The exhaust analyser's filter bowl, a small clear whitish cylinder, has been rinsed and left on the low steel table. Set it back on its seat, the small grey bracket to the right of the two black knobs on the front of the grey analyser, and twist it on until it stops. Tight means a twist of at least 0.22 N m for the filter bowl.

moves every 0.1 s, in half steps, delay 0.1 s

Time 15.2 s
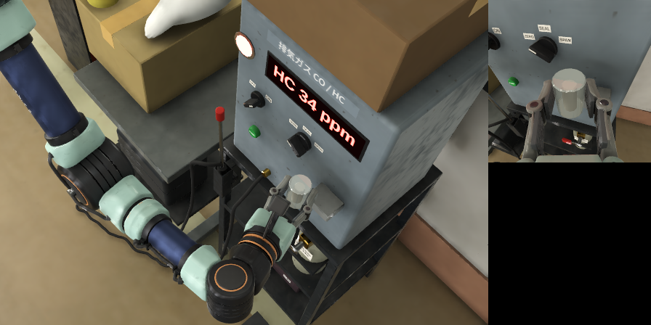C559 R539721364545523586589500454038e457708363

R549504506498482500500
R535504503496488501500
R518510502
R506514499498498502500
R500512500500500502500
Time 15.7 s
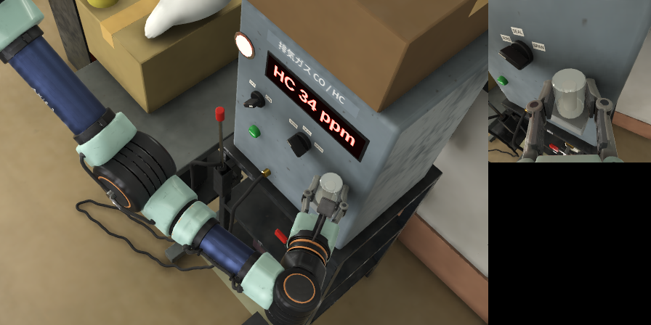C559 R549723365534524591594500465038e469695357

hold
hold
R502504500500516500500
R500504500500532500500
R500504500500538500500
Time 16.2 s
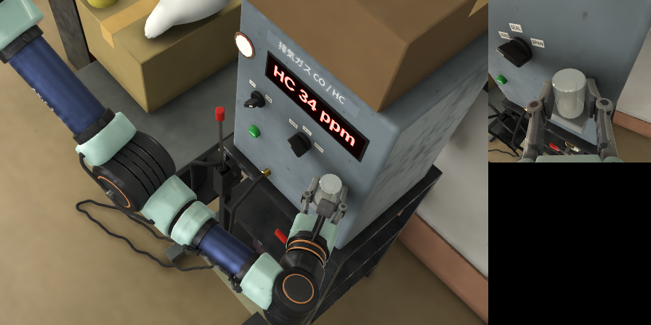C559 R549723365540524588591500459038e463703361

R500504500500536500500
R500504500500536500500
R500504500500536500500
R500504500500536500500
R500504500500536500500
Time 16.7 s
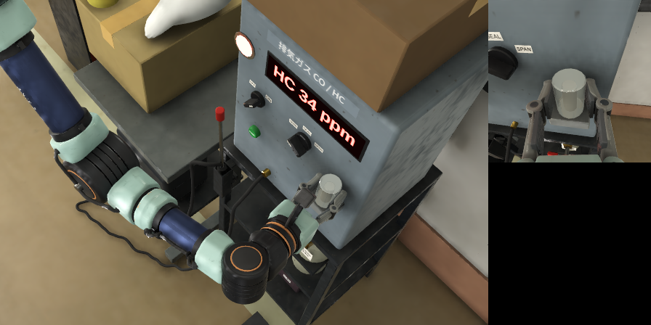C559 R548723365565524572574500433038e450715371

R500504500500536502500
R502504502500536502500
R502504502500536500500
R502504502500538500500
R502504500500536502500
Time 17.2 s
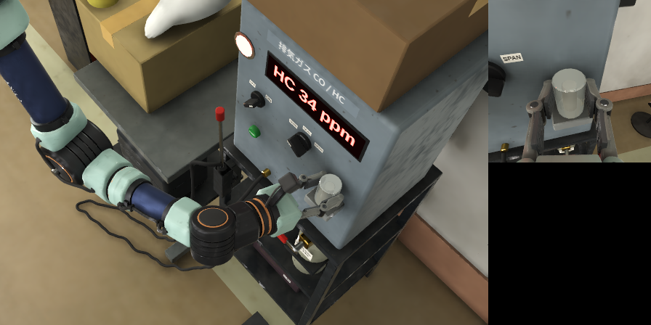C559 R548723366586524546547500412038e437723383

R502504500500532502510
R502504500500520500508
hold
hold
hold
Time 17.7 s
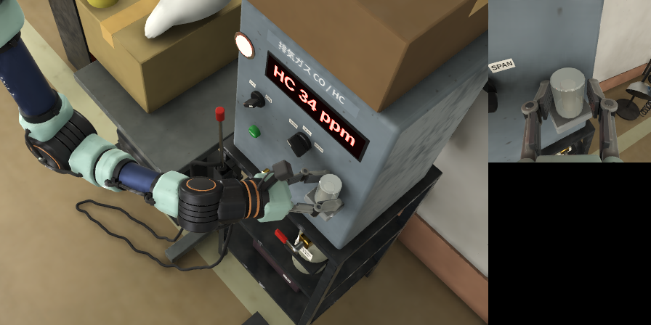C559 R548724366594524525526500404046e429725390

R500500500500486500500
R500500500500470500500
R501498496500464500500
R499498496500462500500
R500498498500464502500
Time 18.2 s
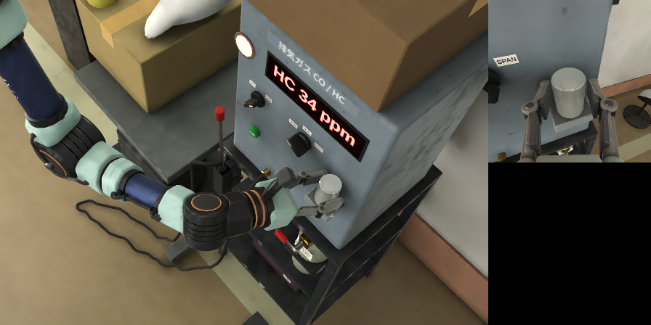C559 R548724366588524541543500410046e435724384

R502498498500464502500
R502498498500462500500
R501498496500464500500
R499500496500464500500
R500500498500464502500
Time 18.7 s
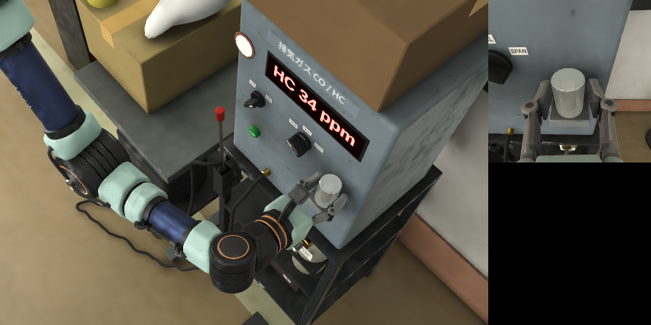C559 R548724365569524569571500429046e448716372

R502498498498464502500
R504498497498464500500
R504500497500462500500
R502498498498466502500
R500498500498480502500
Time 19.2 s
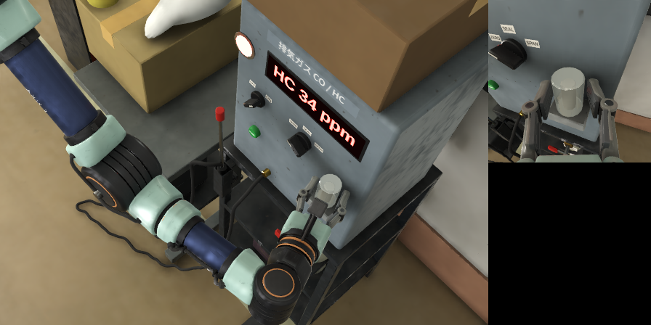C559 R549724364541523588590500457046e465701360

R498500500
hold
R502500500498500500483
hold
hold
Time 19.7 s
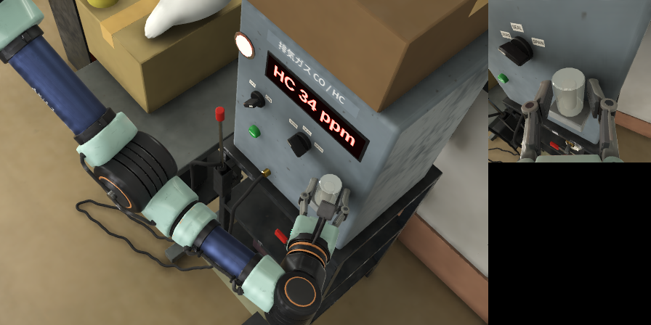C559 R549723364533524591594500466044e470695357

R502500498500500500500
R502502500500502500500
R502502500500516500500
R500502500500532500500
R500502500500538500500
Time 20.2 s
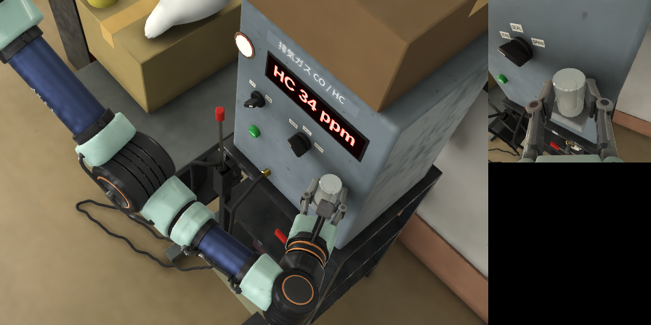C559 R549723365540525588591500459038e463703361

R500502500500540500500
R500502500502538500500
R500502502500540500500
R500502502500538500500
R500502502502538500500
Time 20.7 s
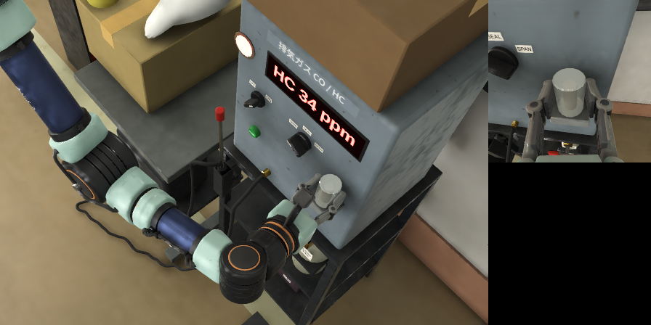C559 R548723365566525571573500432038e450715371

R500502502502538500500
R500502502500540500500
R500502502500538500500
R502502502502538500500
R502504502500538500500
